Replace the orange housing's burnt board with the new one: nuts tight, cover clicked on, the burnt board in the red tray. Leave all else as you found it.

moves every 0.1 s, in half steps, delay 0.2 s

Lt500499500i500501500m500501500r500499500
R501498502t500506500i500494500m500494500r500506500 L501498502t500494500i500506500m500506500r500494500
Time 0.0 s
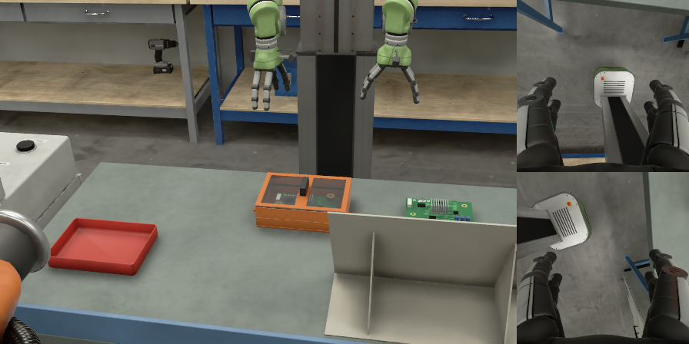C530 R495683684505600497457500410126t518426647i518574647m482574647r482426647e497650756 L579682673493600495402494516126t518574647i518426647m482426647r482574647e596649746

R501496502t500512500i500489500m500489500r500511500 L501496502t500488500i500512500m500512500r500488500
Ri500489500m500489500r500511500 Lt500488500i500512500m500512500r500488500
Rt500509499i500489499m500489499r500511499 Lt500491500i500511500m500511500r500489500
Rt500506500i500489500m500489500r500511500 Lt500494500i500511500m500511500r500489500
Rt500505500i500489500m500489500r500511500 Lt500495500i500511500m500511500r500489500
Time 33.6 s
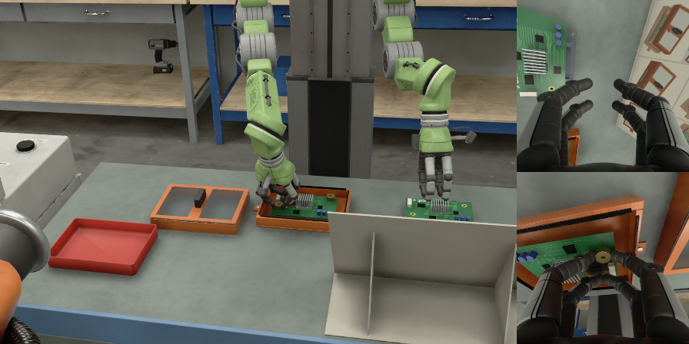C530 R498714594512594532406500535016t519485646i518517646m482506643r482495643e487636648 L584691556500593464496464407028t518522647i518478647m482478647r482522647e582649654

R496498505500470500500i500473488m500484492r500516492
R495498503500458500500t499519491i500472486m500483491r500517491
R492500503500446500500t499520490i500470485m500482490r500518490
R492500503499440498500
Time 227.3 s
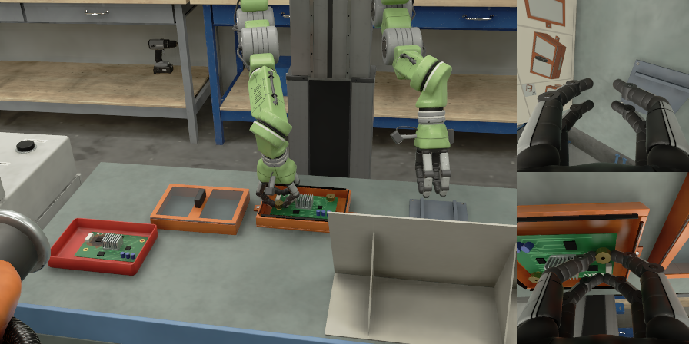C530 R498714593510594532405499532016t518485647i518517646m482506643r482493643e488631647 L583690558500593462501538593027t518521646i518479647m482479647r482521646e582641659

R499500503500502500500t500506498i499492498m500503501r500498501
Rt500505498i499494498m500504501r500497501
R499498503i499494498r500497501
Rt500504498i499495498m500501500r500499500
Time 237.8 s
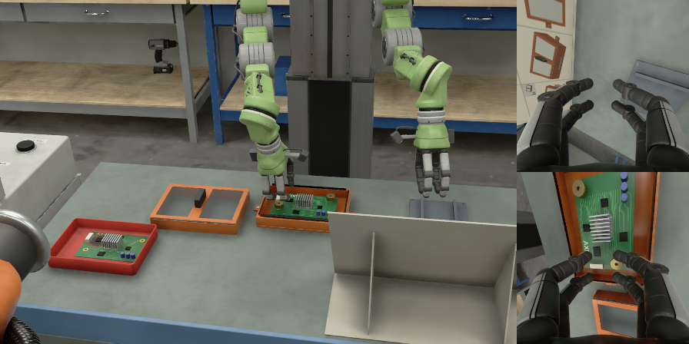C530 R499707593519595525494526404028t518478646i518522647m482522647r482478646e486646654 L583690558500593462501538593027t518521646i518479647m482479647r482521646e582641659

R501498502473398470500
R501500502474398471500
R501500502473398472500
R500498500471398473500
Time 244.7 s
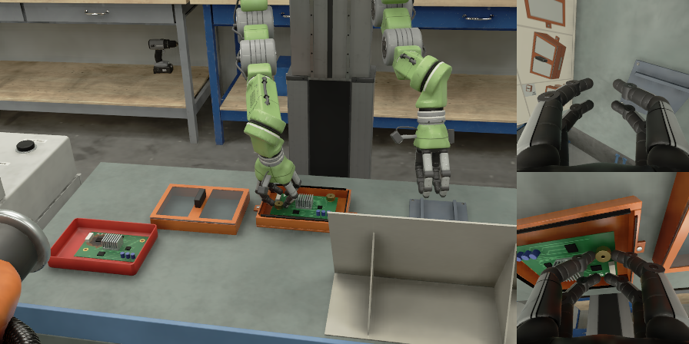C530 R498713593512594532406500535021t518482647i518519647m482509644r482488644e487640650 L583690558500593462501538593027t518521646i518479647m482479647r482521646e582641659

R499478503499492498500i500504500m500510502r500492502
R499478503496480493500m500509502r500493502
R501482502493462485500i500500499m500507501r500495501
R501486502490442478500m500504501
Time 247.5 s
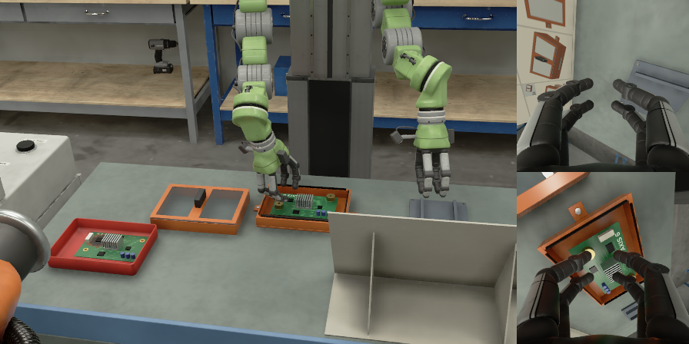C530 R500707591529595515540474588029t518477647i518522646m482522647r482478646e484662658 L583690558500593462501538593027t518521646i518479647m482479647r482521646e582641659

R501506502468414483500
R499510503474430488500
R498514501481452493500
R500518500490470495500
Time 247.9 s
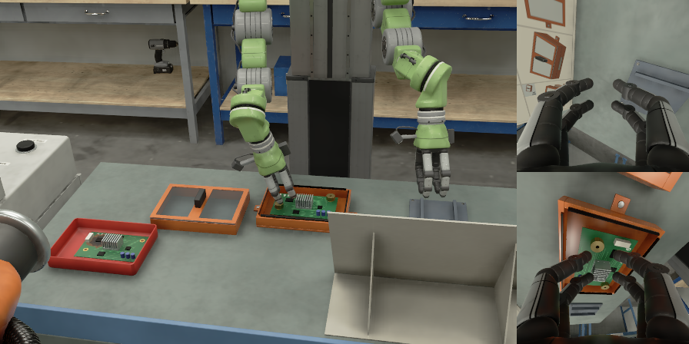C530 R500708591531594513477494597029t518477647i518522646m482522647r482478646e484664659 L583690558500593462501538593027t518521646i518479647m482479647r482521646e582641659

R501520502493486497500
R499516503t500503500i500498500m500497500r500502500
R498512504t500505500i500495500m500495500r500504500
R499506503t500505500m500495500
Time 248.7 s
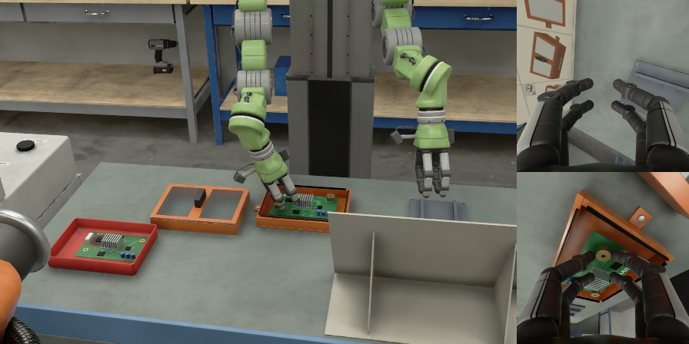C530 R500713591532594512464501593020t518483647i518519647m482516647r482478647e483666660 L583690558500593462501538593027t518521646i518479647m482479647r482521646e582641659

R502500499500544500500t500508497i500488496m500490496r500513496
R501500497500562500500t500509497i500487496m500492497r500509498
R500498496500582500500m500494498r500507498
R498498494500596500500t500510496i500486495m500495498r500506498
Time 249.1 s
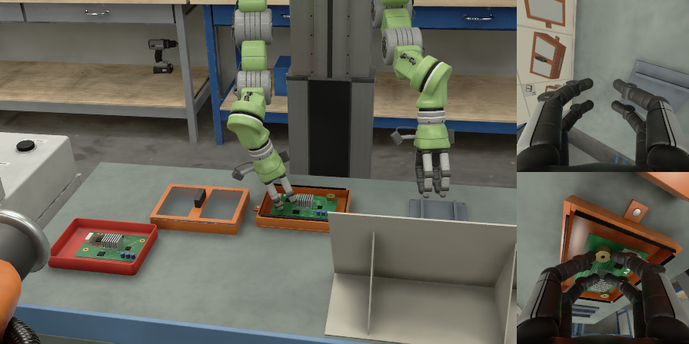C530 R500714590534594502493500600017t518484646i518517646m482507643r482490643e483668665 L583690558500593462501538593027t518521646i518479647m482479647r482521646e582641659

R497500492499604498500t500512496i500485495m500495498r500506498
R496500493499606498500t500514495i500484494m500494498r500507497
R494498494500606500500i500482493m500492497r500508497
R492500495500606500500t501515494i500481492m500491496r500509496
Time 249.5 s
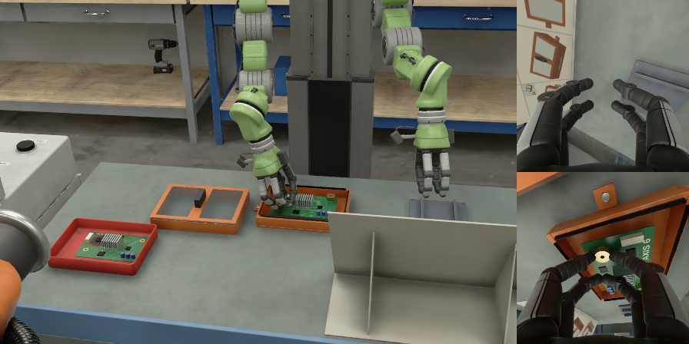C530 R499713587527594479562500578016t518484646i518516646m482505642r482492643e484671676 L583690558500593462501538593027t518521646i518479647m482479647r482521646e582641659

R492500498498606501500t501516493i500480491m500490495r500510495
R490498499498606501500t501517493i500478491m500490495r500511495
R491498501497606499500i500477490m500488494r500513494
R491500504499608498500m500489494r500512494
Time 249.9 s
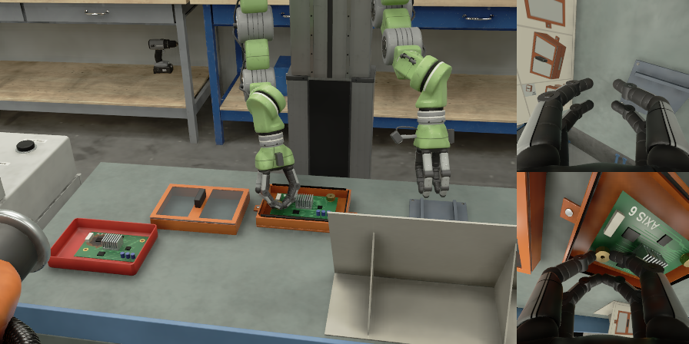C530 R497713586504594466599500513016t519485646i518516646m482504642r482493643e487672682 L583690558500593462501538593027t518521646i518479647m482479647r482521646e582641659

R492500505500606500500t500515494i500480492m500491496r500510496
R492498505500606500500t500514494i500482492m500493496r500508496
R494498509500606500500t500513494i500483493m500494497r500507497
R494498509499606498500t500512495i500484494m500495498r500506498
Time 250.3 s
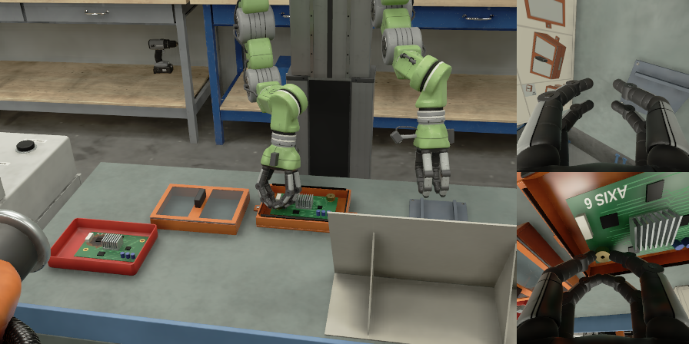C530 R494713587476594475573500432016t519484646i518516646m482504642r482493643e490671677 L583690558500593462501538593027t518521646i518479647m482479647r482521646e582641659

R495498510499608498500i500485494m500495498r500505498
R498498511500608500500
R500498512500606500500
R500498512500606500500m500495498
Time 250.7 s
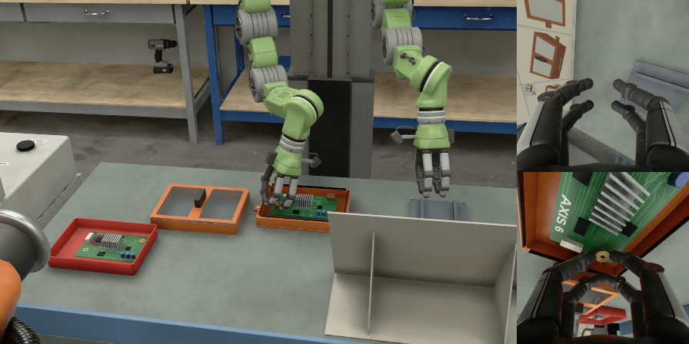C530 R493713589466594495514500401016t518484646i518516646m482505643r482493643e494665666 L583690558500593462501538593027t518521646i518479647m482479647r482521646e582641659

R502498511499608498500
R505498511499608498500
R506498510499606498500e491464456
R507498507499606498500e485460462 Le501502497
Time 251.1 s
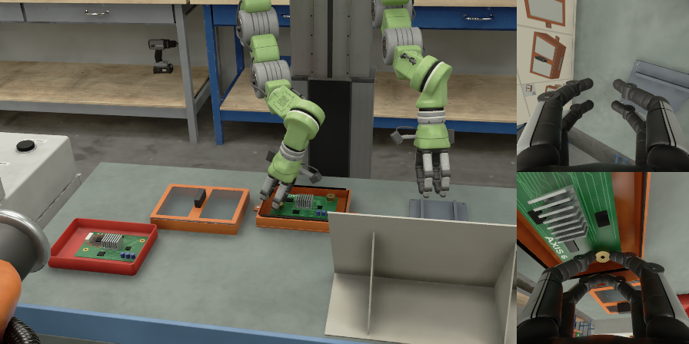C530 R494713592472594520440500420016t518484646i518517646m482505643r482493643e495657655 L583690558500593462501538593027t518521646i518479647m482479647r482521646e582641659

R509498506500608500500
R510498505500606500500t500511496i500485495m500496498r500504498
R509498503499596498500
R507498503497584499500
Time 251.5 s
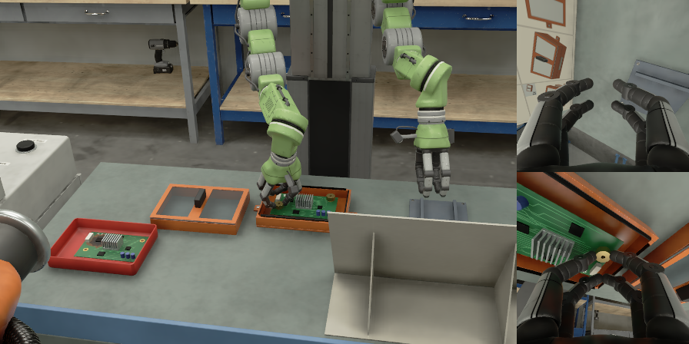C530 R496713594494594534401500484016t518485646i518517646m482505643r482493643e491649649 L583690558500593463501537593027t518521646i518479647m482479647r482521646e582641659

R506498501500564500500t500510496i500485495m500497498
R504498502500544500500t500508497i500489496m500499500r500501500
R501500502500522500500t500505498i500493498m500504502r500496501
Rt500504498i500495498m500505502r500495502
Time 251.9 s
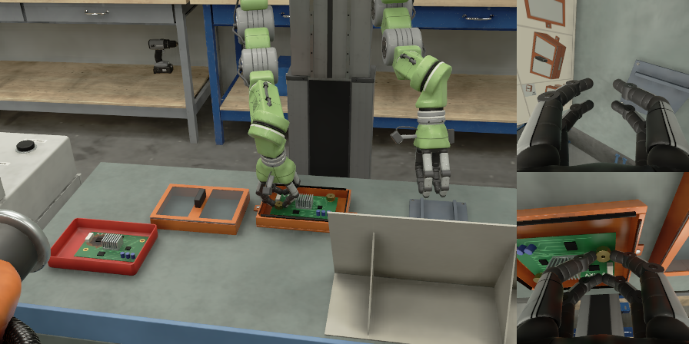C530 R498713593511594532405500532016t518485647i518517647m482505643r482492643e487646650 L583690558500593462501538593027t518521646i518479647m482479647r482521646e582641659

Ri500495499
R499498503500500500500i500494498
Rt500507497i500491497m500498499r500502499
Rt500506498i500492498r500503499
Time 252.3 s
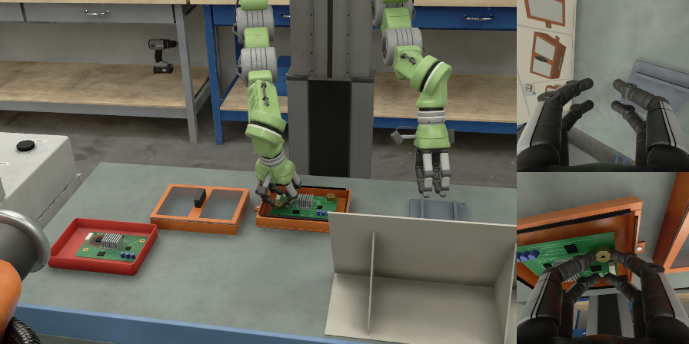C530 R498713593512594532406500535017t518484646i518517646m482508644r482489644e487646650 L583690558500593462501538593027t518521646i518479647m482479647r482521646e582641659

R499498503t500502500i500497500m500499500r500501500
R499496503t500499500i500501500m500502500r500498500
R499494503t500498500i500502500m500503501r500496501e500490500 Le501502497
R499492503t500498500i500502500m500504501r500496501e499486498 Le501504497
R499488503t500498500i500503500m500504501r500496501
R499486503t500496500i500504500m500509501r500494501
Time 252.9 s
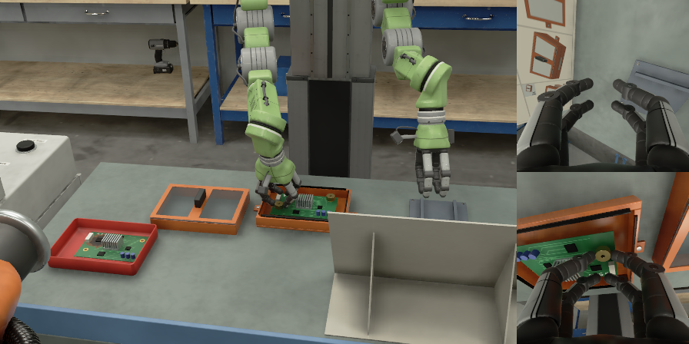C530 R498712593512594532406500535021t518482647i518519647m482510645r482487645e487645650 L583690558500593462501538593027t518521646i518479647m482479647r482521646e582641659

R499480503498492497500i500503500m500509501r500493501
R499478503496480493500t500497500m500508501r500494501
R501480502493462485500m500505501r500496501
R501484502490442478500
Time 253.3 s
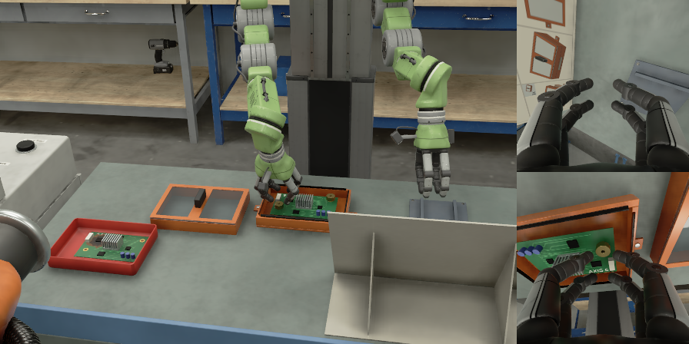C530 R498710593512594531405501531028t518479647i518522647m482518646r482481646e487643651 L583690558500593462501538593027t518521646i518479647m482479647r482521646e582641659

R501490502486422471500
R501494502484408468500r500499500
R499498503482400464500m500501500
R500498500480398465500
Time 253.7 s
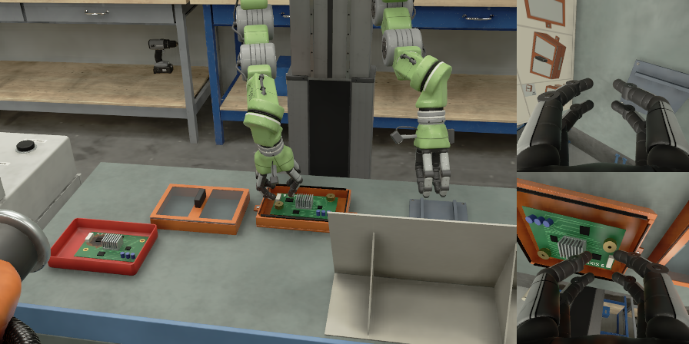C530 R498707593514595529405522476029t518478647i518523647m482522646r482478647e487645652 L583690558500593462501538593027t518521646i518479647m482479647r482521646e582641659

R500500500478398466500
R501498502478398466500
R499498503478398466500
R501500502477398467500
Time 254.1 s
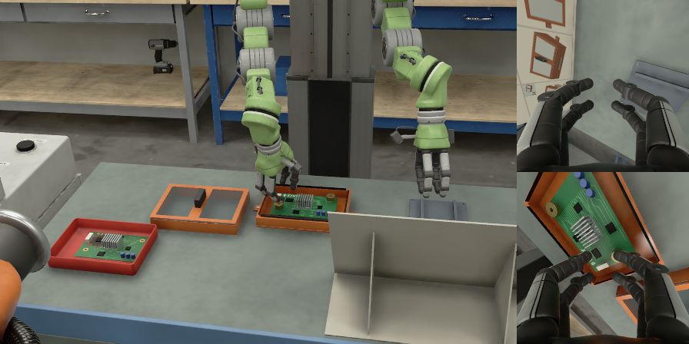C530 R499707593517595527447531421029t518478647i518523647m482522646r482478647e486649654 L583690558500593462501538593027t518521646i518479647m482479647r482521646e582641659

R500500500476398470500
R500498500474398471500
R500498500474398471500
R501500502474398471500
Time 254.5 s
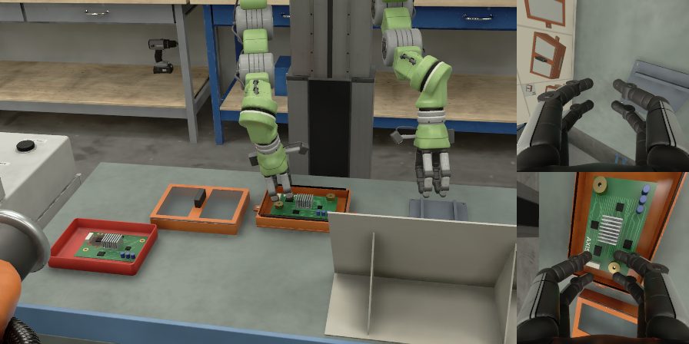C530 R499707593519595524522520405029t518478647i518523647m482522646r482478647e486653655 L583690558500593462501538593027t518521646i518479647m482479647r482521646e582641659

R501498502474398471500
R501498502473398472500
R501498502471398473500
R501500502469398475500
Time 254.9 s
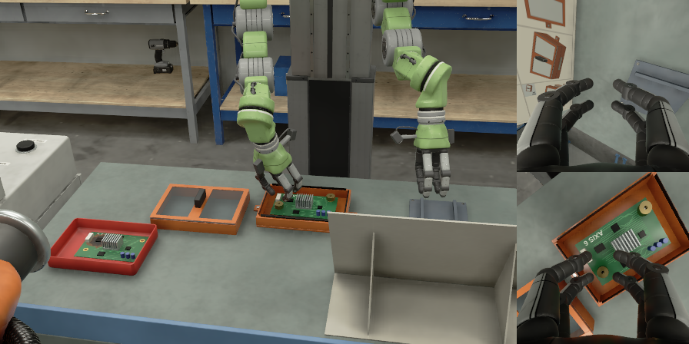C530 R499707592523595521583493445029t518478647i518523647m482522646r482478647e485656656 L583690558500593462501538593027t518521646i518479647m482479647r482521646e582641659

R500498500468398476500
R500498500468398476500
R501498502469398477500
R501500502467398478500
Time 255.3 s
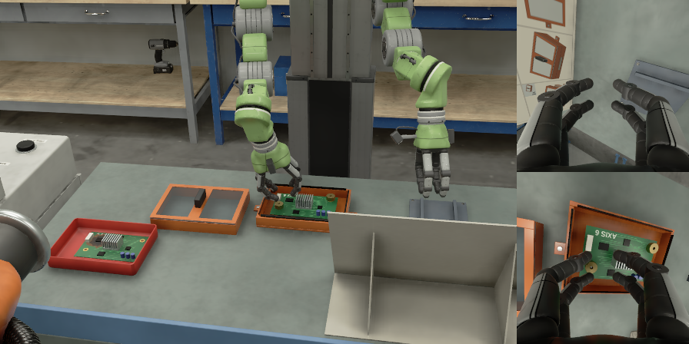C530 R500707592526595518594471519029t518478647i518523647m482522646r482478647e484659657 L583690558500593462501538593027t518521646i518479647m482479647r482521646e582641659

R501498502465398479500
R501500502465398479500
R501500502465398479500
R501502502465400482500
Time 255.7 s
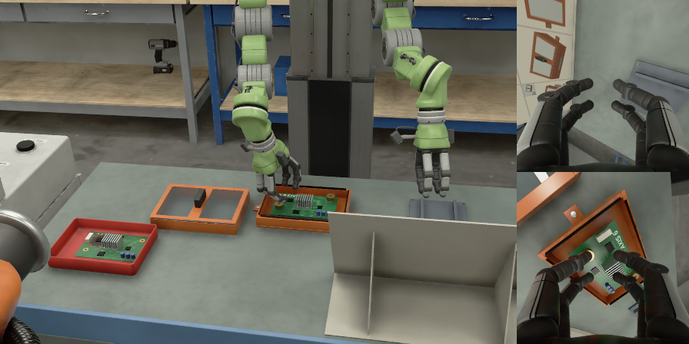C530 R500707592528595515549472583029t518478647i518523647m482522646r482478647e484662658 L583690558500593462501538593027t518521646i518479647m482479647r482521646e582641659

R501506502469412484500
R500510500472430487500
R498514501482452490500
R499518503490470495500
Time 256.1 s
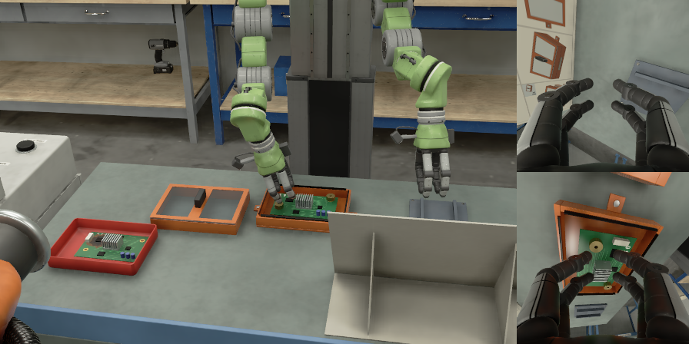C530 R500708591531594513482492598029t518478647i518523647m482522646r482478647e484663659 L583690558500593462501538593027t518521646i518479647m482479647r482521646e582641659

R499518503494486499500
R499516503t500503500i500496500m500498500r500503500
R499512503t500506500i500494500m500496500r500505500
R499508503m500496500r500501500
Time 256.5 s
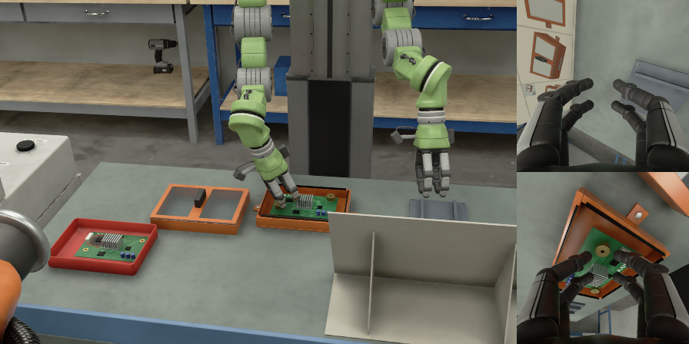C530 R500712591532594512463500593029t518478647i518523647m482522646r482478647e483664660 L583690558500593462501538593027t518521646i518479647m482479647r482521646e582641659

Rt500505500i500494500m500496500
R500502504500502500500i500499499m500496500r500499500
R501502502500512500500i500497499m500499500r500503500
R501502502500524500500t500513495i500480492m500484494r500520493
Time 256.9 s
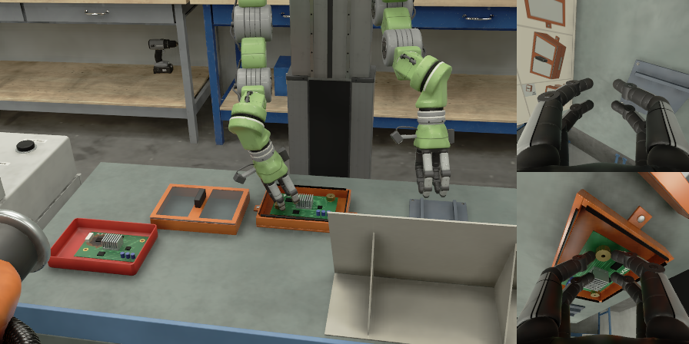C530 R500713591532594512464500593019t518483647i518518648m482518646r482478647e483664660 L583690558500593462501538593027t518521646i518479647m482479647r482521646e582641659

R500500500500542500500t500523489i500466483m500471485r500534484
R501498497500562500500t500521490i500470485m500476488r500526488
R500498496500582500500m500487493r500516493
R498498494500598500500t501516492i500476489m500496498r500512494
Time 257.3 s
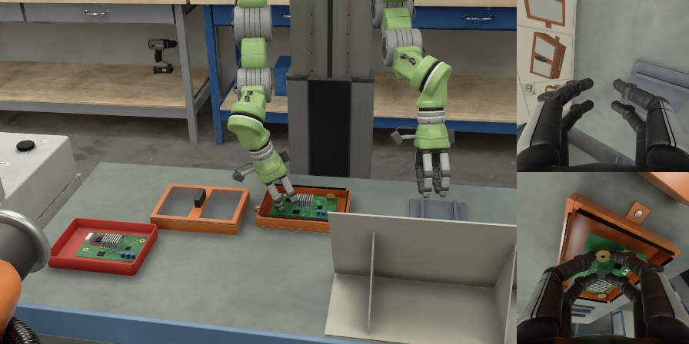C530 R501714590534594502493500600015t518485647i518517646m482501639r482491643e483666665 L583690558500593463501537593027t518521646i518479647m482479647r482521646e582641659

R496498493500604500500t501513494i500480491m500499500r500508496
R494498494497606499500i500480492
R492498495497608499500i500480491m500497499r500508496e510520548
R493498497500608500500e507514526 Le501496497
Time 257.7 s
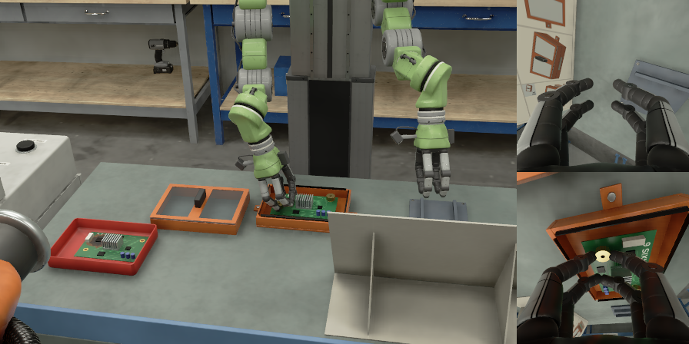C530 R500714588529594482554500584016t518484647i518516646m482503640r482491643e485670676 L583690558500593462501538593027t518521646i518479647m482479647r482521646e582641659

R492498498500608500500t500515493r500508496
R490498499497608499500
R489498502497606499500t500517493i500479491m500495498r500510496
R491498504500606500500t500517492i500478490m500494497r500511495
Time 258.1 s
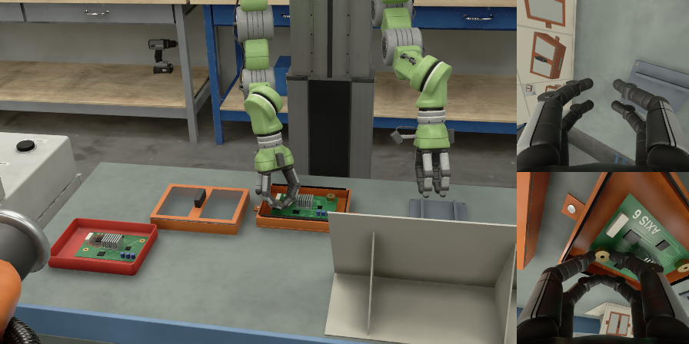C530 R497714586504594466599500512016t518484646i518516646m482503641r482492643e487672682 L583690558500593463501537593027t518521646i518479647m482479647r482521646e582641659

R492498505500606500500i500477490m500493497
R493498507500606500500
R494498509500608500500i500478490r500510495
R495496510500608500500
